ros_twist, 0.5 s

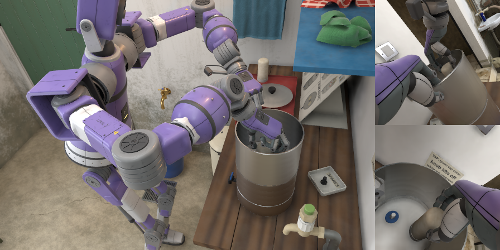R 532 -103 278, 0 0 -100, 99 -11 0, 48, tips 15 15 124, 24 77 125, 6 78 125, -10 41 64. L 481 15 292, 26 -32 -91, -56 72 -42, 0, tips 15 -40 124, 24 -52 125, 6 -53 125, -10 -43 55. Base. Camera 538 -721 921, -26 70 -66, 96 25 -12

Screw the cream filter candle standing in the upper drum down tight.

right_twist: {linear: {x: -0.002, y: -0.001, z: 0.001}, angular: {x: 0.00, y: -0.01, z: 1.57}}
right_gripper: {position: 0.047}
right_thumb: {thumb_x: 0.000, thumb_y: 0.004, thumb_z: 0.000}
right_index: {index_x: -0.001, index_y: -0.002, index_z: 0.000}
right_middle: {middle_x: 0.000, middle_y: -0.001, middle_z: 0.000}
right_ring: {ring_x: 0.000, ring_y: 0.000, ring_z: 0.004}
left_twist: {linear: {x: 0.000, y: 0.000, z: 0.000}, angular: {x: 0.00, y: 0.00, z: 0.00}}
left_gripper: {position: 0.000}
left_thumb: {thumb_x: 0.000, thumb_y: 0.000, thumb_z: 0.000}
left_index: {index_x: 0.000, index_y: 0.000, index_z: 0.000}
left_middle: {middle_x: 0.000, middle_y: 0.000, middle_z: 0.000}
left_ring: {ring_x: 0.000, ring_y: 0.000, ring_z: 0.000}
cmd_vel: {linear: {x: 0.000, y: 0.000}, angular: {z: 0.000}}
